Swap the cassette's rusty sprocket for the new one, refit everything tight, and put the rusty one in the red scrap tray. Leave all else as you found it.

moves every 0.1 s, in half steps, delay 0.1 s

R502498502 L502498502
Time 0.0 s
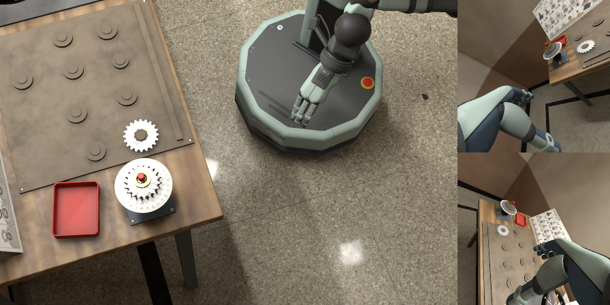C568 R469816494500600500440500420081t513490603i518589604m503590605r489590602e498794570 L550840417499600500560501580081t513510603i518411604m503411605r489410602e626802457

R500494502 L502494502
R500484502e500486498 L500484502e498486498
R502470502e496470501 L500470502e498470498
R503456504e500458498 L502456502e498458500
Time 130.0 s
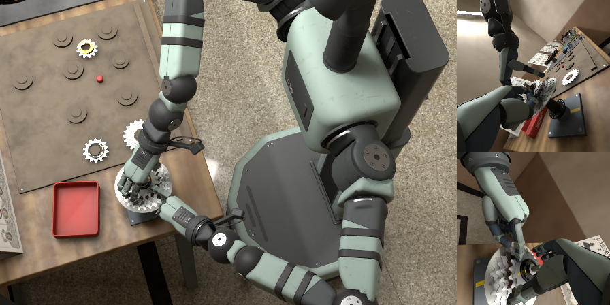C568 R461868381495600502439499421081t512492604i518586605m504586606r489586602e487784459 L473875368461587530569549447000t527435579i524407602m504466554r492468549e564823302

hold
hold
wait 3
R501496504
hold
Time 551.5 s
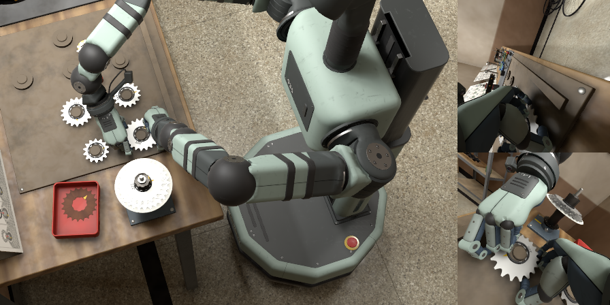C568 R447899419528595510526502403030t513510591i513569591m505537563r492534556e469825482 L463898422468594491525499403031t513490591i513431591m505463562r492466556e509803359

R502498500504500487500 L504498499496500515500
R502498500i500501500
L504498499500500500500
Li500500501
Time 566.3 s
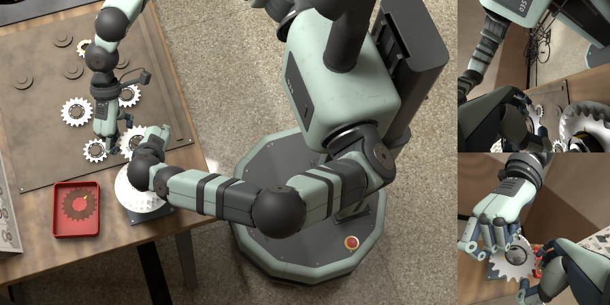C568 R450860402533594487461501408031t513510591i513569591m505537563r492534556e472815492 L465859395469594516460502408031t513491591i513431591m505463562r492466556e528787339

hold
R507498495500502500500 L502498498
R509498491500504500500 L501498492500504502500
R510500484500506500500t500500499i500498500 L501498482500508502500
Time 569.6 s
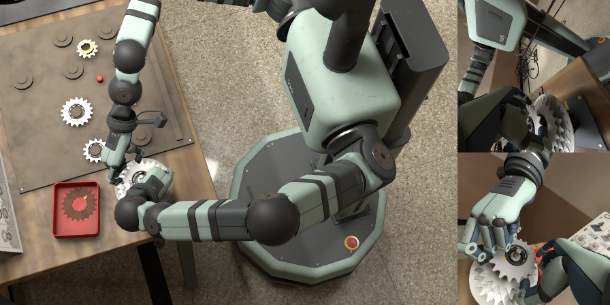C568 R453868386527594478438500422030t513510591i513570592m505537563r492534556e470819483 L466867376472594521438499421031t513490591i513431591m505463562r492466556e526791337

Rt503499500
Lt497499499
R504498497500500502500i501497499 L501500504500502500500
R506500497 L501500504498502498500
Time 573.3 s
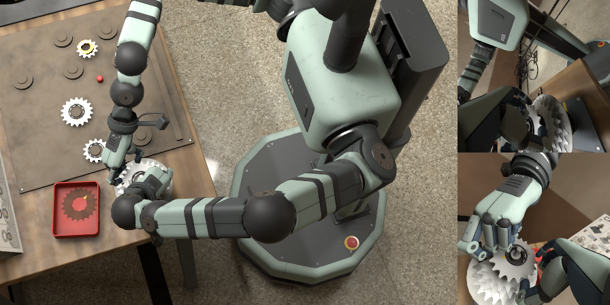C568 R452869386524595480438499421031t512509591i513569591m505537563r492534556e470818482 L465868376476595518439500421031t513490591i513431591m505463562r492466556e524792338

R506500501500504500500 L500500502500504500500
R506500501 L501500504500504500500
hold
R504500499500498500500t501500500 L501500506500498500500i499501500
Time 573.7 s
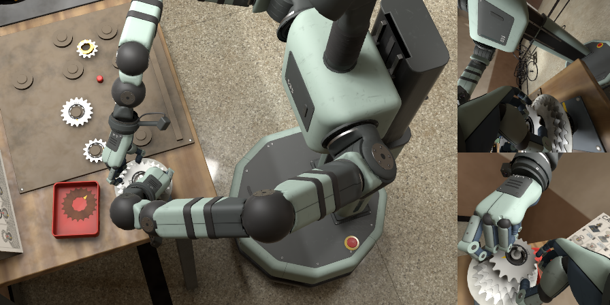C568 R452869387523595480437499422031t512510591i513569591m505537563r492534556e470818482 L465868376476595519437500422031t513490591i513431591m505463562r492466556e524792339

hold
R502500500500496500500 L501500504500498502500
R504500499500498500500
L501500504500502500500
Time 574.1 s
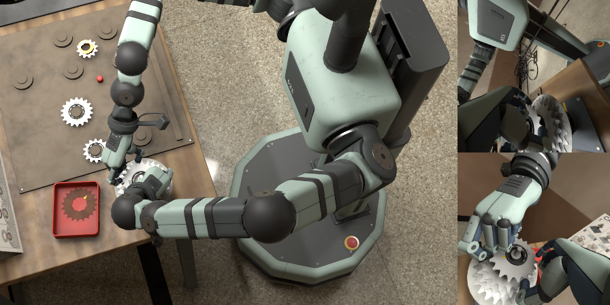C568 R452869387524595481438499422031t513510591i513569591m505537563r492534556e470818482 L466868376475595518439499421031t513491591i513431591m505463562r492466556e524792338

Rt501500500
hold
hold
R504498499 L501498504
R504498501i500498500
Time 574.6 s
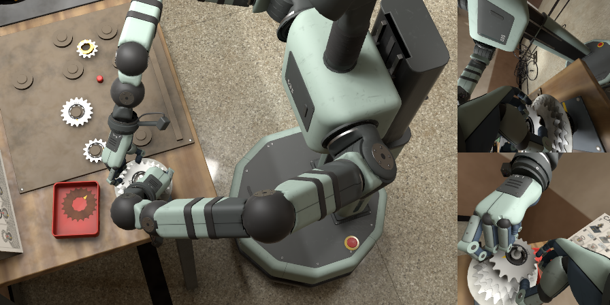C568 R452869387524595481438500422031t513510591i513569591m505537563r492534556e470818482 L466868376476595519438500422031t513491591i513431591m505463562r492466556e524792338

R504498501 L503498504
hold
R504498501 L503498504
Lt499499500
hold
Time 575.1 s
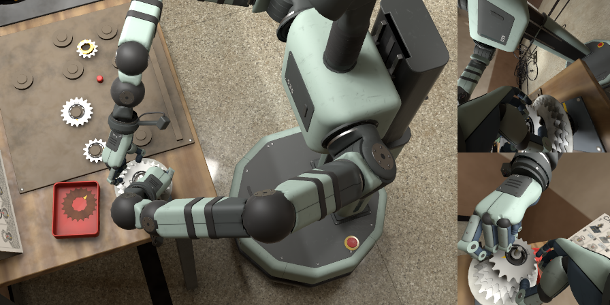C568 R452869387524595481438500422031t513509591i513569591m505537563r492534556e470818482 L466868376476595519438500422031t513490591i513431591m505463562r492466556e524792338

R504498499
hold
R504498499500498502500 L503498504500498500500
R504498497498496502500 L503498504500496500500
R504500497498498500500
R504500499500502500500 L500498502
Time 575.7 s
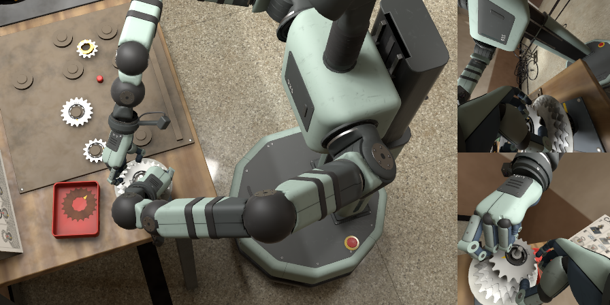C568 R453869387523595481439499421031t513509591i513569592m505537563r492534556e470818482 L466868376476595518439500421031t513490591i513431592m505463562r492466556e525791338

R504500501500504500500 L500500502500504500500
R506498501500506500500 L500500500500508500500
R504498501
L503498504t499500499
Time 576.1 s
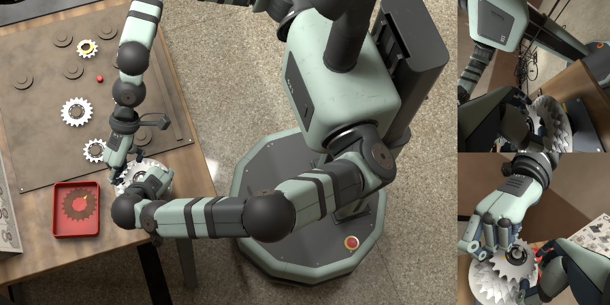C568 R453869387523595480436499423031t513509591i513569592m505537563r492534556e470818482 L466868376477595519437500423031t513490591i513431592m505463562r492466556e524792339

R502500500500498500500 L503500504500496502500
R502500500500496500500 L501500504500494502500
R502498498498496500500i501498499
hold
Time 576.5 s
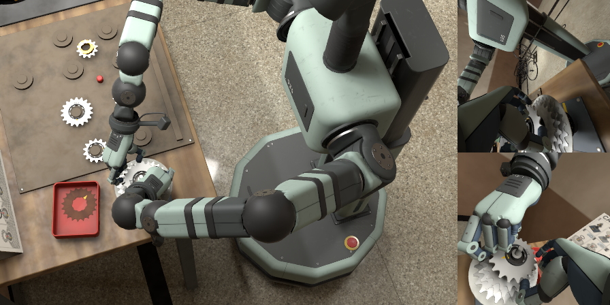C568 R453869387523595481438499422031t513509591i513569592m505537563r492534556e470818482 L466868376476595518439499421031t513490591i513431592m505463562r492466556e524792338

R504498499500500500500t502501499
Ri500499499 L502498502500502500500
Li500501499
L500498502
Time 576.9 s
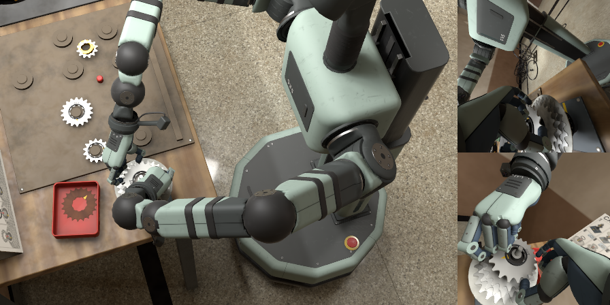C568 R453869387524595481438499421030t513510591i513569591m505537563r492534556e470818482 L466868376476595518438499421031t513490591i513431592m505463562r492466556e524792338

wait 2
Rt501500500
R504500499 Li499502500
Ri501498500
R504500499 L503500504
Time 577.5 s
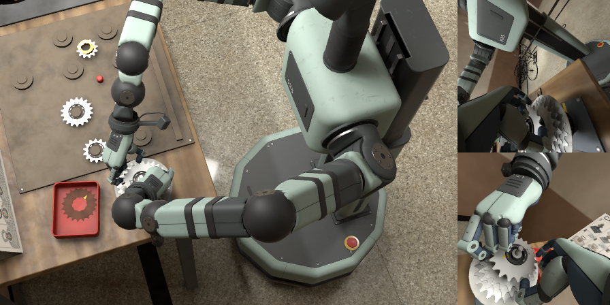C568 R453869387524595481438499421031t513510591i513569591m505537563r492534556e470818482 L466868376476595518438499421031t513490591i513431591m505463562r492466556e524792338

R504500499
Rt500499499i500498500 L500500502
hold
hold
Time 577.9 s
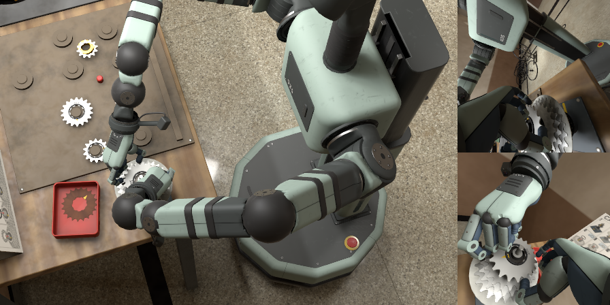C568 R453869387524595481438499421031t513510591i513569591m505537563r492534556e470818482 L466868376476595518438499421031t513490591i513431591m505463562r492466556e524792338

R504500499t501499500
hold
R504502499 L500502502
R504504499 L500504502
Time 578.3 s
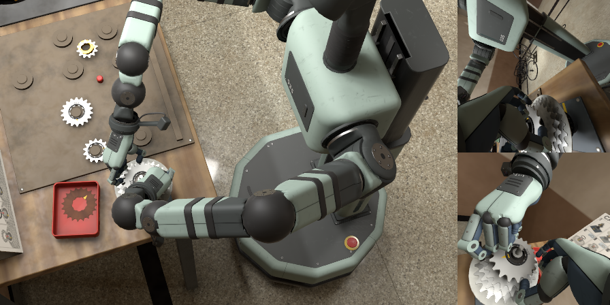C568 R453870387524595480438499422031t513509591i513569591m505537563r492534556e470819482 L466869376476595518438500421031t513490591i513431591m505463562r492466556e524792338

R504506499 L500506502
R504508499 L502508502
R504510499t500501499i500498500 L503510504t498501500
R504510499e498516498 L501510504
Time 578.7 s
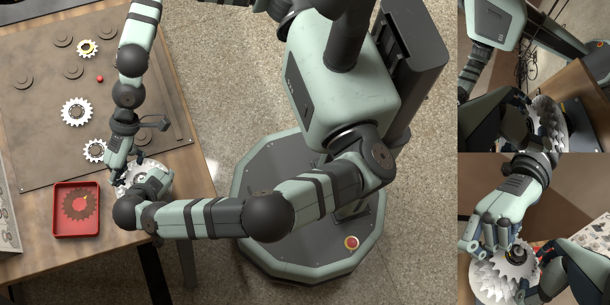C568 R453872387524595480438499422031t513509591i513569591m505537563r492534556e470819482 L466870376476595518438499421031t513490591i513431591m505463562r492466556e524792339

R504508501 L500508502
R504506501t501500500 L500504502
R504502499 L500502502
hold
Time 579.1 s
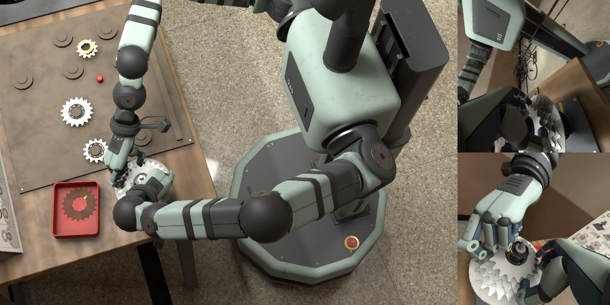C568 R453873387524595480438499422031t513510591i513569592m505537563r492534556e469821483 L466872376476595518438500421032t512491591i513431591m505463562r492466556e523793339

Lt499499499
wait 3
R502498500 L502498502t500499500
R502498502 L504500501
hold
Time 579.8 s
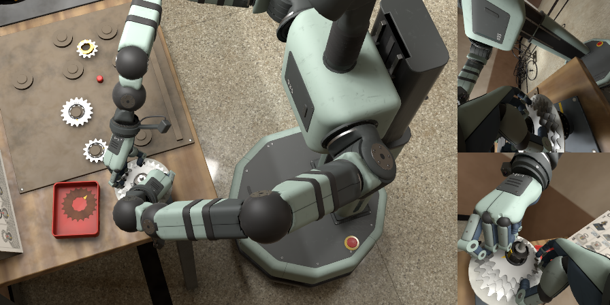C568 R453874387524595480438499421031t513509591i513569592m505537563r492534556e469822482 L466872376476595519438500421031t513491591i513431591m505463562r492466556e523793339

R498500502 L504498499
R495500505 L508498497
R493498509500502500500 L511498494i499500499
R493490509i500501500 L513490492i500499500
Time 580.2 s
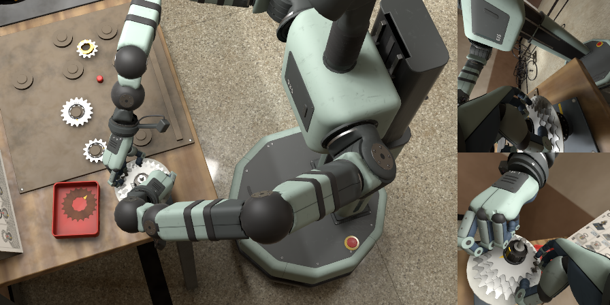C568 R451874388524595480438499422030t513510591i513567591m505537563r492534556e469822483 L467872375476595519438500421030t512490591i513432591m505463562r492466556e524793338

R493484507t499500500i500502500 L513484492t500501500
R497486505 L510488496
hold
hold
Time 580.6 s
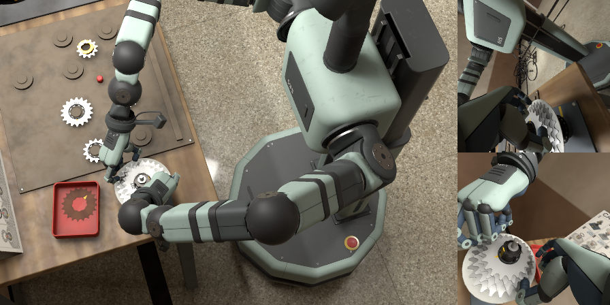C568 R450871389523595480438499422031t513510591i513569591m505537563r492534556e470820484 L469870374476595519438499421031t513491591i513431591m505463562r492466556e526791337

hold
R502500502
hold
R503500504
hold
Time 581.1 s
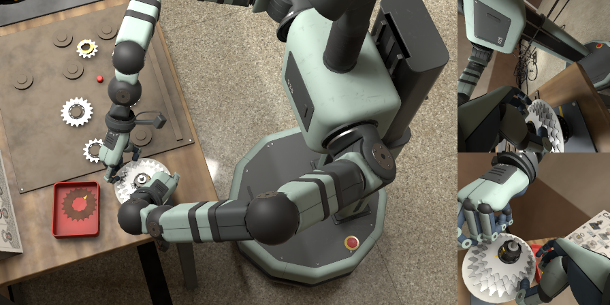C568 R450872389524595480438499422031t513510591i513569591m505537563r492534556e470820484 L469870374476595519438500422031t513491591i513431591m505463562r492466556e526791337

hold
hold
R500476502 L513476492
R500456502 L522456484500498500500
R502448502 L523460482504488497500
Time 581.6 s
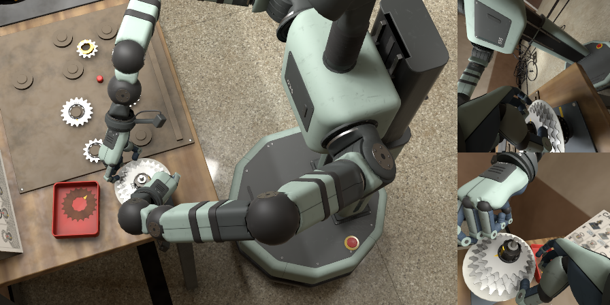C568 R450870389524595480437499422031t513510591i513569591m505537563r492534556e470819484 L469868373476595519438499421031t513491591i513431591m505463562r492466556e527790337

R502456502 L522478484510476496500e533508456
R500474500 L520492485513470494500
L519496483513468494500
L519496483513466494500
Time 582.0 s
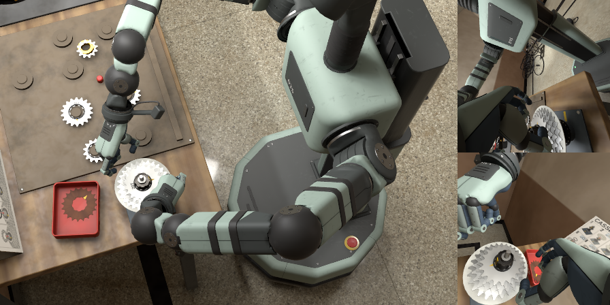C568 R450861389523595480437499422031t513510591i513569591m505537563r492534556e471814484 L474863369475595521454508412031t513491591i513431591m505463562r492466556e538790326

R503498504 L521498482513466494500
L524498484513466494500
L524498484513466494500
L521498482513466494500
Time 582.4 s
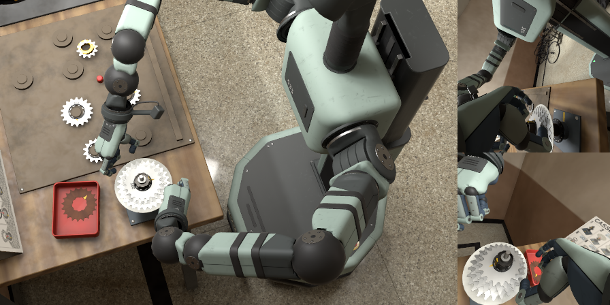C568 R450861389524595480437499422031t513510591i513569591m505537563r492534556e471814484 L478863366474594524475517405031t513491591i513431591m505463562r492466556e546792319

L521498482513466494500
L522498484515466493500
L522498484515466493500
L522500484513466494500
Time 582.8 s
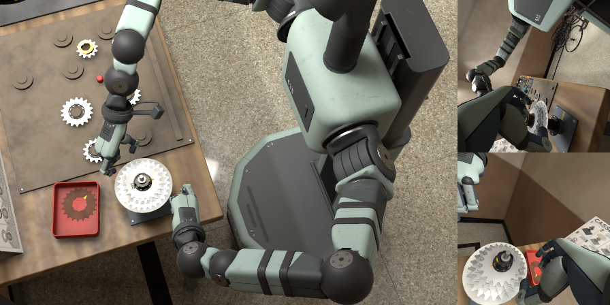C568 R450861389524595480437499422031t513510591i513569591m505537563r492534556e471814484 L483862361472592527505530405031t513491591i513431591m505463562r492466556e561798310

L522500484513466494500
L522498484513466494500
L522498484513466494500
L523498482513466494500e562544482
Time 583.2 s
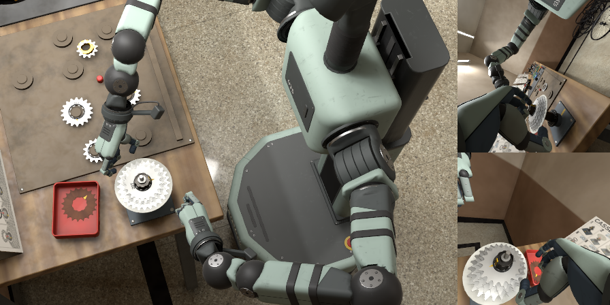C568 R450861389524595480438499422031t513510591i513569591m505537563r492534556e471814484 L487862358468590529531539413031t513491591i513431591m505463562r492466556e574804306

L523498482513466494500e564554483
L522498484513466494500e563576486
L522498486511466494500e563610488
L520498487511468494500e550632496
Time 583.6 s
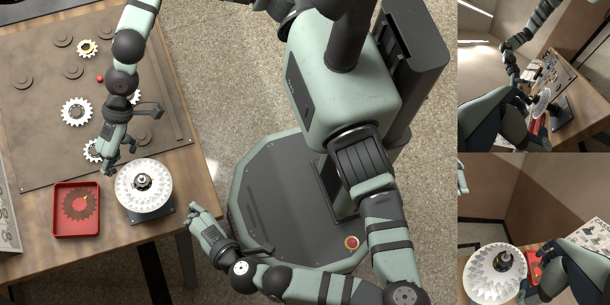C568 R450861389524595480438499422031t513510591i513569591m505537563r492534556e471814484 L491862354465589530552545427031t513491591i513431591m505463562r492466556e586816303

L520498489511472494500e531620505
L517500491507478495500e516580510
L511500494505486495500e511544508
L508496499502492498500e505514503
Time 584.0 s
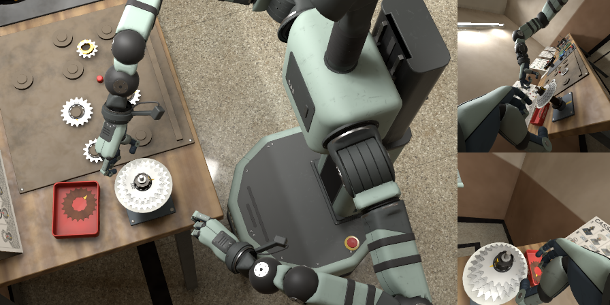C568 R450861389524595480438499422031t513510591i513569591m505537563r492534556e471814484 L495862351462588530568548445031t513491591i513431591m505463562r492466556e594843304

hold
L502498502500500500500
hold
hold
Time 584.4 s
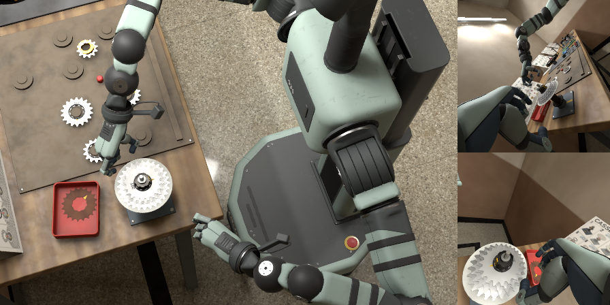C568 R450861389523595480437499422031t513510591i513569591m505537563r492534556e471814484 L495862350462588529570548447031t513491591i513431591m505463562r492466556e595844305

Rt501497503i500506502m500501503r500500501
Rt501486508i500519504m499510520r499501513
Rt501474508i503532501m498539534r498521536
Rt500467499i504531497m498566526r497553539
Rt499472491i505520495m499564508r499575517
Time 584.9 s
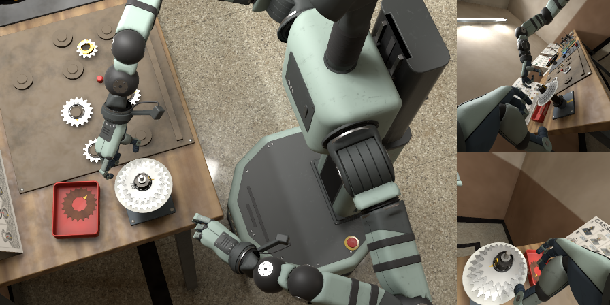C568 R450861389523595480437499422057t514497599i513587596m504546583r491535571e471814484 L495862350462588529570548447031t513491591i513431591m505463562r492466556e595844305

hold
Ri501505498
Rm500505497r500510494
R499498506t500502501i500501500m500499501r500499502
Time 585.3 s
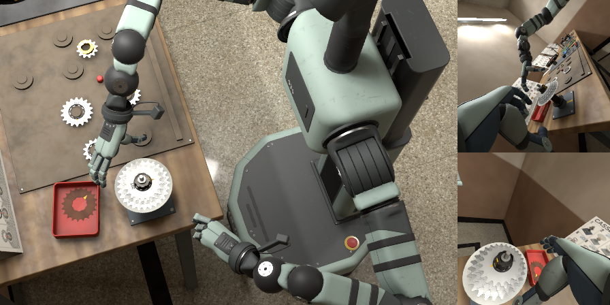C568 R450861389524595480438499422081t513469590i518609590m503609592r490609589e471814484 L495862350462588529570548446031t513491591i513431591m505463562r492466556e595844304

R484498525t500505505i500495504m500494505r500494506
R465500548t500508507i500492507m500491508r500490508
R451504571t500510508i500489508m500489508r500489508e503516544
R442508582500502500500t500508506i500489508m500488508r500488507
